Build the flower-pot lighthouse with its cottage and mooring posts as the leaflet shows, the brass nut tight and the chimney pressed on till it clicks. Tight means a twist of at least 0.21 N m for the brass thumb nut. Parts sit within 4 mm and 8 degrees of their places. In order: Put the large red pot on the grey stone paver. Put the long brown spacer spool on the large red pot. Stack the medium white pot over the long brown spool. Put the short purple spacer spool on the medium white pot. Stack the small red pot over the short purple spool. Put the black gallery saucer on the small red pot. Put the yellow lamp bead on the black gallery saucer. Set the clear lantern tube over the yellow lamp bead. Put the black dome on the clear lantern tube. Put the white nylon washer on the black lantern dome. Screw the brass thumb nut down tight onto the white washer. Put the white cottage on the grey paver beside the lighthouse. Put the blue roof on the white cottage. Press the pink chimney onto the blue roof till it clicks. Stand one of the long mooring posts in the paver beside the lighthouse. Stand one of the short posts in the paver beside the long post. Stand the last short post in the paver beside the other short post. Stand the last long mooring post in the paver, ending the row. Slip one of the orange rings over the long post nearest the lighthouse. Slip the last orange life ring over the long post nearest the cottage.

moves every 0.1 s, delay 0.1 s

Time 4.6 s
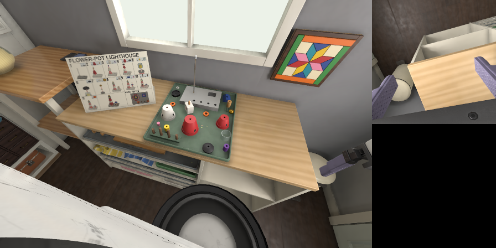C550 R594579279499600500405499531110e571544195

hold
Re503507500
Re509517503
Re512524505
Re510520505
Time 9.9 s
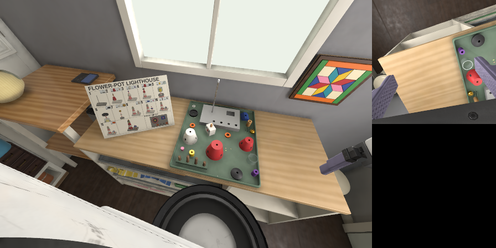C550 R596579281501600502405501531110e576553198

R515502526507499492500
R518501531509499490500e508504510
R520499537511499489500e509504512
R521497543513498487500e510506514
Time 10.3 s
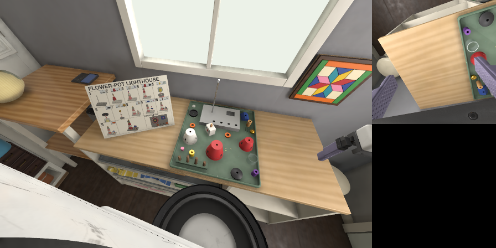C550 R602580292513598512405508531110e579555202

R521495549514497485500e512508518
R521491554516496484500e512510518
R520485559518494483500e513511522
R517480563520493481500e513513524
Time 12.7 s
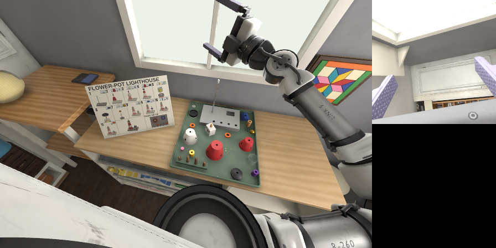C550 R513532375431485570486599508110e594570259

R478557496494492468500
R492555502495496467500e497495517
R504550506497498466500e497502519
R517545512498501467500e497500517
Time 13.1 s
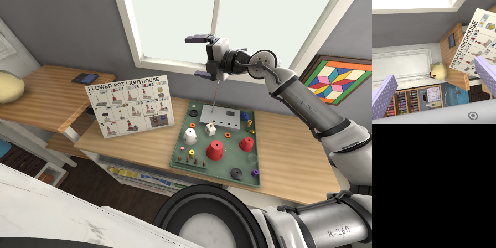C550 R502556373425526560533594502110e593568266

R528538515499503467500e497491513
R535531516499505467500e496489514
R540523517500506468500e496489513
R543514517500507470500e497487510
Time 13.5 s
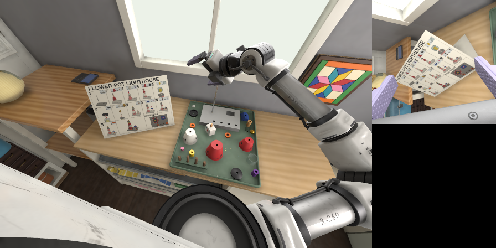C550 R512573379448558562574568498110e592567273

R545508515500507473500e496488510
R543502513500507475500e497487507
R540498510500506477500e497488506
R536495508499506480500e497491507
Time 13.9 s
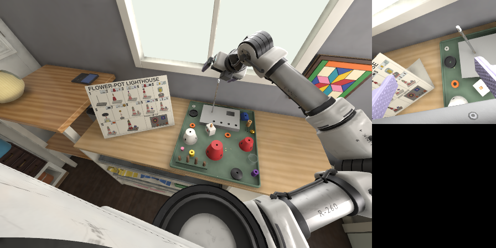C550 R531578386481573566594533491110e590562277

R532494506499506483500e497491506
R526494505500505486500e498492503
R520494503500504490500e498494503
R514495502500503493500e499497502
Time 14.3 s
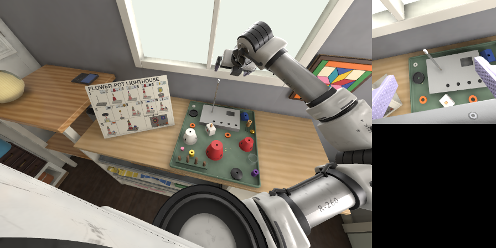C550 R544575389506575566598507483110e589559279

R508497501500502496500e499498502
hold
R501500500500500499500
hold
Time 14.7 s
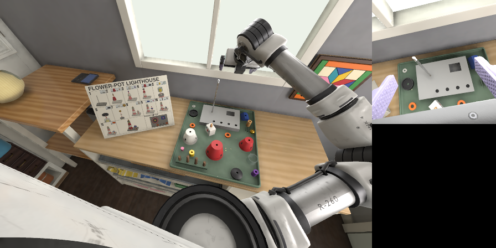C550 R549574390513574566598501480110e589558280

hold
R498498497500498500500
R497500492500495500476
R495515484501489500500
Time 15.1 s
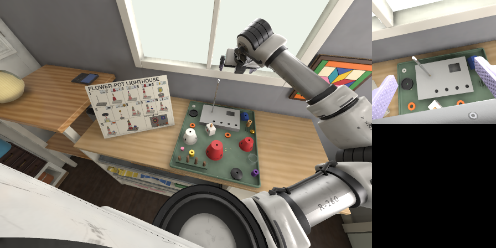C550 R548574389513574566598500481110e589558279

R494532477502484501500
R492542473502482501500
R491544471502482500500
R491545470502482500500
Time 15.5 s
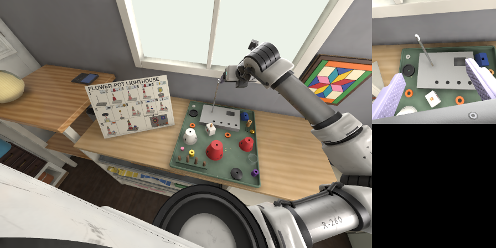C550 R546585380499572569600501501086e593570268

R491545470502483501500
R491544471502483501500
R491542471501483501500
R491539472501483501500
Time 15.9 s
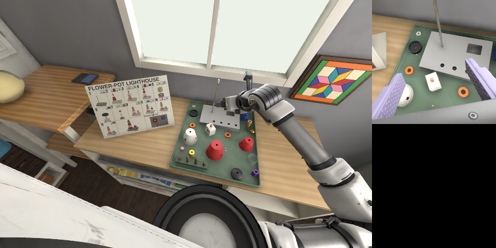C550 R542604368481569569596500527086e593588250

R492537474501482501500
R492538474501481501500
R492539473501481502500
R492538472502481502500
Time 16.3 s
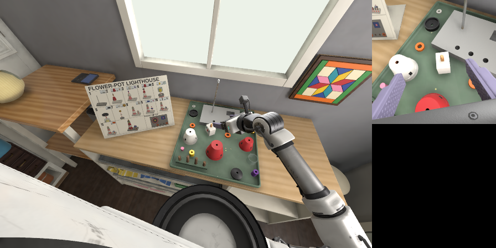C550 R538620356462567563586500551086e588601235

R492536473502483501500
R494529478501487501500
R496520485500490501500
R498510492
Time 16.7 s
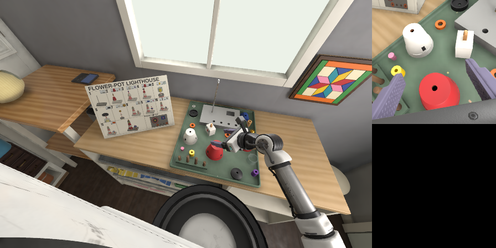C550 R535635345446564555571500570086e582610225

hold
hold
hold
R499508502
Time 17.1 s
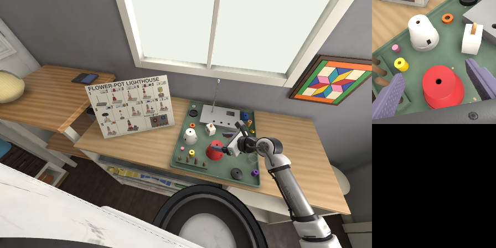C550 R534637343444564552568501573086e581611224

R498517503
R498522502e493512500
R499524500e492513498
R500522500
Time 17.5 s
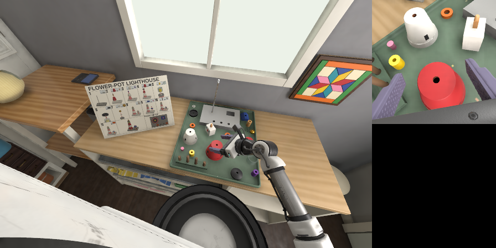C550 R534645344444564552568501573086e580614224

R500518500
R500513500
R500509500
R500505500
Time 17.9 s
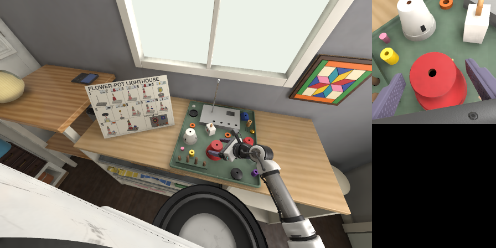C550 R534652344444564552568501573086e577617224

hold
hold
R500500500500500499460
R500500500500500499460
R500500500500500500460
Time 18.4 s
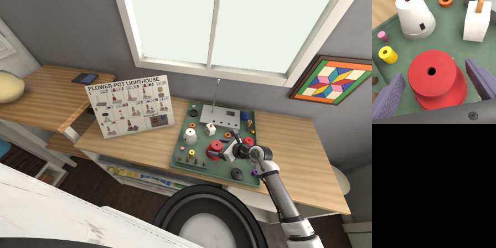C550 R534652344444565552568500573086e577617224

hold
R500500500500500500460
R500500500500500500490
R500498500500500500490
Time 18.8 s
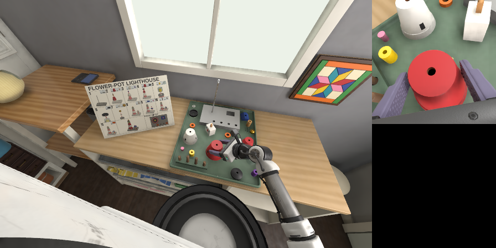C550 R534652344444565552568500573071e577617224

R501489501500500500490
R501478504501501500500
R504467514501506500500
R507459525500511500500e513488518
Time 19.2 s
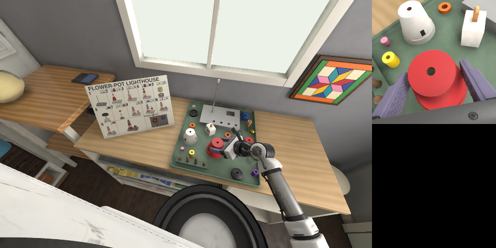C550 R534646346445564553570500572071e579616224

R508455531500514500500e514486525
R509455532501515500500
R510455532501515500500
R510454532501514500500
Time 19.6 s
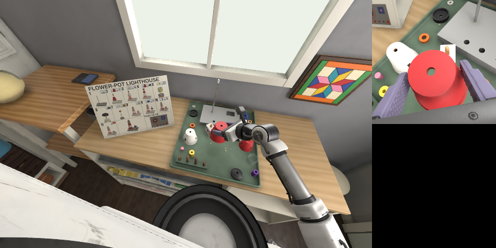C550 R538628358457565563583500556071e585609234

R509454532501514500500
R509454532501515500500
R510454532501515500500
R510454532501515500500
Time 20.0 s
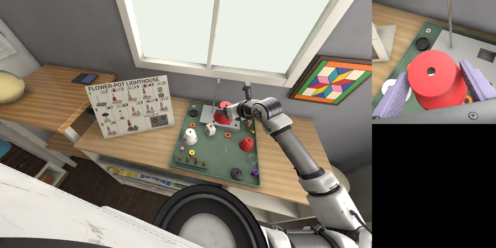C550 R542608372471565571593500538071e591598248

R508456532501516500500
R507458533501518500500
R505462532501519500500
R501467531501518500500
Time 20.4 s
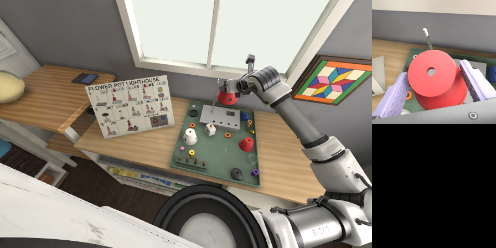C550 R545590386489565576599500514071e593583265

R494475534501517499500
R488483536501515499500
R486494529500511500500
R488503518500507500500
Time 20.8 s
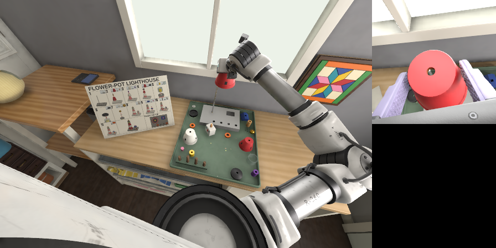C550 R542581401508564576600500490071e588571284

R493504508501504500500
hold
R499500500500500500500
hold
R500502500
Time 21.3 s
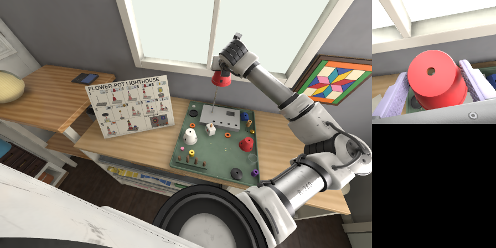C550 R539582404511564576599500485071e585570291

R500510503
R500521507500501500500
R500530511500503500500
R500534512500503500500
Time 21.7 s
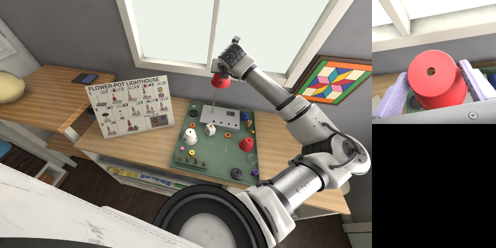C550 R539587406512564576599500485071e585572291

R499530510500502500500
R499523507
R500512504500501500500
hold
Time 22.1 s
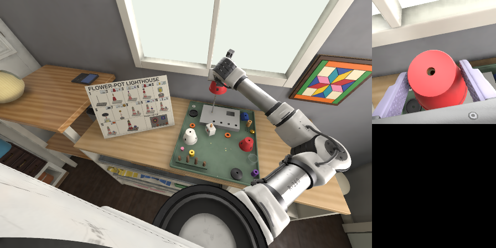C550 R539599410514565575598500481071e583578294

hold
hold
hold
R500503503
R500507506
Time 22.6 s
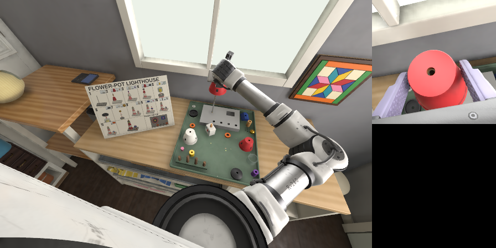C550 R539601410515565575598500481071e583579294

R500508505
R500508502
R500509499
R500512499
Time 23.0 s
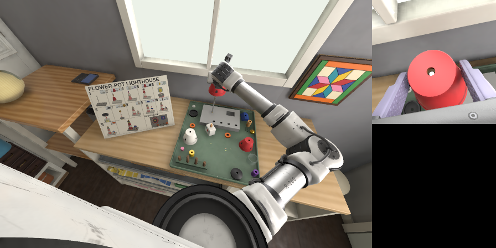C550 R539604412515565575598500481071e582581295

R500517500
R500521500
R500524500
R500527500
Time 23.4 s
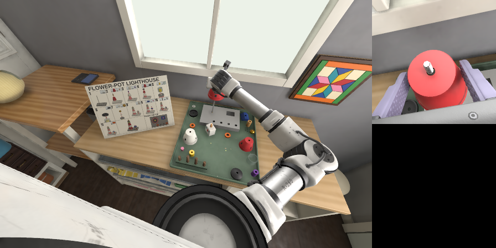C550 R539612412515565575598500481071e582585295

R501534500
R501541499
R501544499e497521495
R501543500
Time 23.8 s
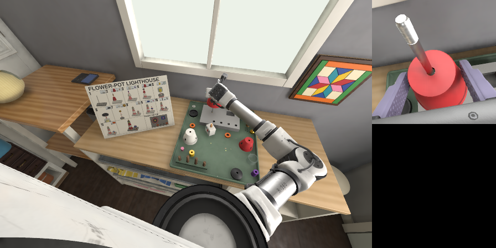C550 R539628412514565575598500481071e581593293

R501539500
R501535499
R501525499
R501514499
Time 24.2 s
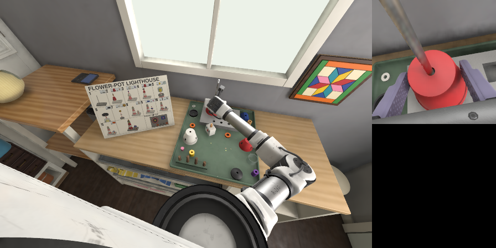C550 R539644412514565575598500481071e579602291

R501505499
R501501500
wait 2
R501501500500500499510
R501501500500500499509
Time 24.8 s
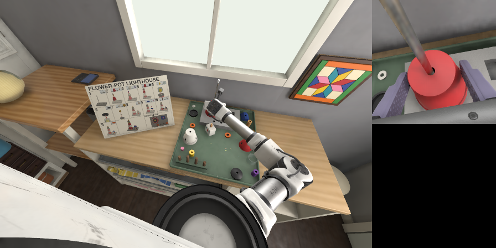C550 R539646412514564575598501481071e578604291

hold
hold
hold
hold
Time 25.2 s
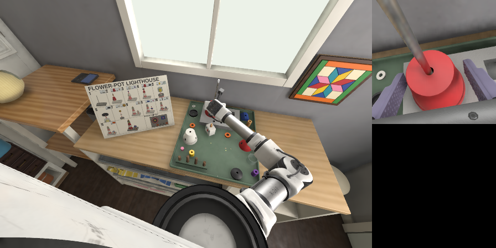C550 R539647412515564575598500481080e578604291

R499496495
R497491488
R497485480e509493488
R497480473e512491483
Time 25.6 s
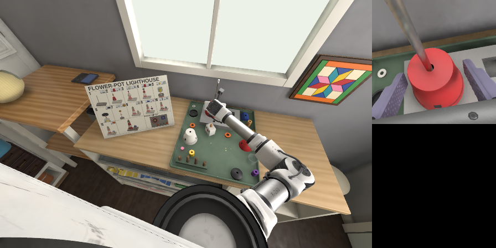C550 R538645410515564575598500481080e579604289

R509482473499502500460e513491479
R529488481498504501500e513491477
R545494488498505501500e512490476
R551498490498505501500e511490476
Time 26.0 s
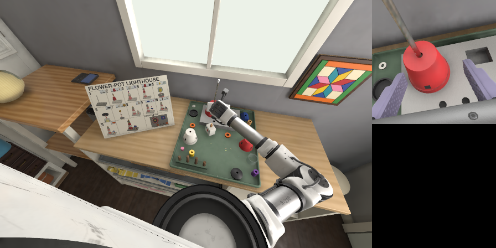C550 R544637400517565574598500478080e584600281

R552502491498504500500
R551506491498504500500
R550510491498505501500
R550513491498506501500
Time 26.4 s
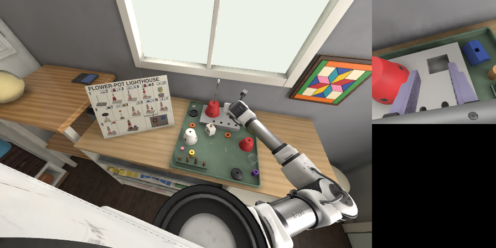C550 R566638396521567571596500472040e588597271

R548515492498506501500e503497488
R545516492497505501500
R537514493498504500500
R527511495499503500500
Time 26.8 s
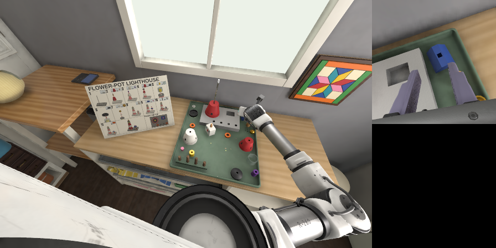C550 R586645393525570567593500464040e590596265

R516507497499502500500
hold
hold
hold
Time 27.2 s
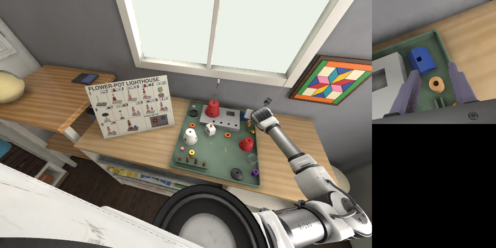C550 R594648391527571565592500461040e590597264

R498508500
R498516500
R498522501
R499523501
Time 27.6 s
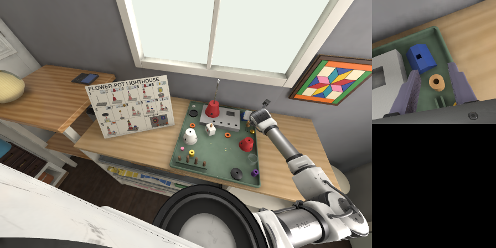C550 R593651391528571565592500461040e589599264

R499521500
R500517499
R500513499
R501509500
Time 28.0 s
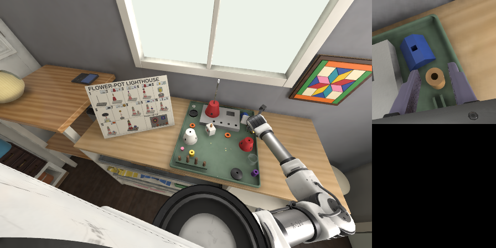C550 R593660392527571565592500461040e587604264

R501505500
hold
hold
R499500500500500500460
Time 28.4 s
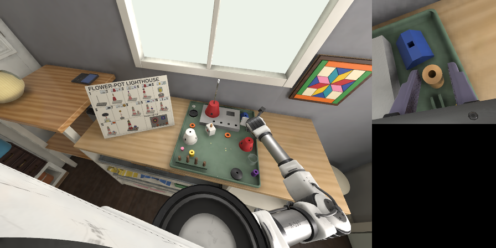C550 R593663391528571565592500461040e587606264

hold
R500500500
hold
hold
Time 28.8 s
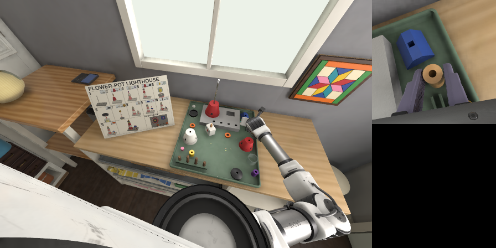C550 R593663391528571565592500461022e587606264

hold
R500498500
R499489500e504491500
R497477501
R489466502500499500500
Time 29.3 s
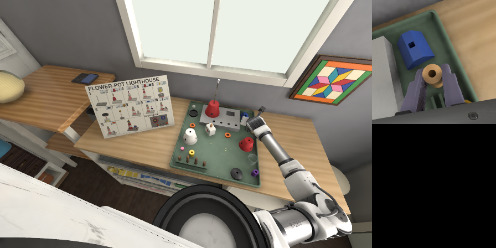C550 R593661391528571565592500461021e587604264

R480459504500498500500
R471457507500498500500
R465458508500497500500e504478513
R462459509500497500500
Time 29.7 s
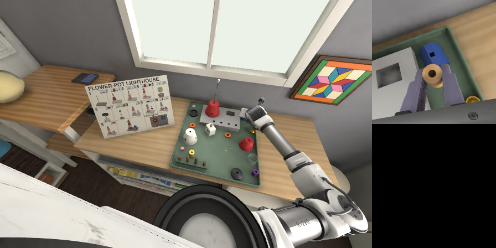C550 R585644393526571566593500463021e589597266

R462458509500497500500
R462459508500497501500
R462459508500497500500
R462459508500497500500
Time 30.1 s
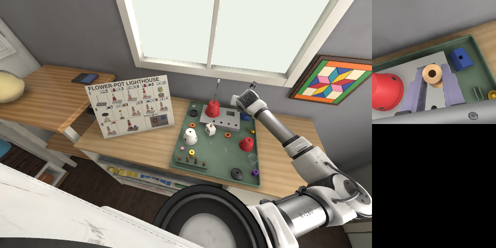C550 R569626396523571567595500467021e590588273

R462459509500496500500
R462459509500496500500
R463459508500496500500e492474525
R464460507500496500500e492473523
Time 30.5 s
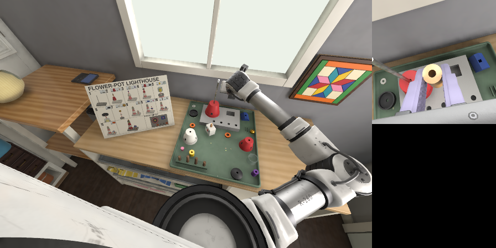C550 R553608400520571568596500472021e588579283

R466462507500497500500
R473471506500498501500
R482480504500498500500
R492490502
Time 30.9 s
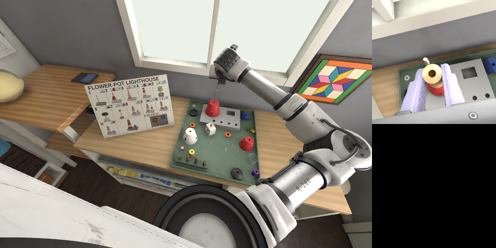C550 R539592402516571568597500477021e584568292

R497497501
hold
hold
R503502509500500501500
